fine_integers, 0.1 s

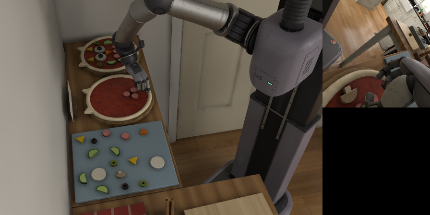R 298 -389 47, 0 0 -100, 11 99 0, 18, tips 14 18 90, 14 60 91, 5 37 62, -8 34 55. Base. Camera 929 390 987, -48 -50 -72, -73 68 1
29761,-38878,4724,1664,31368,-54,1801,1396,1788,9036,1404,6026,9122,522,3671,6214,-847,3379,5543,0,0,0

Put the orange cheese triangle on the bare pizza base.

34066,-33639,5050,4393,31112,-41,1791,1425,1774,9036,1406,6118,9139,524,3617,6251,-828,3402,5489,11,0,2
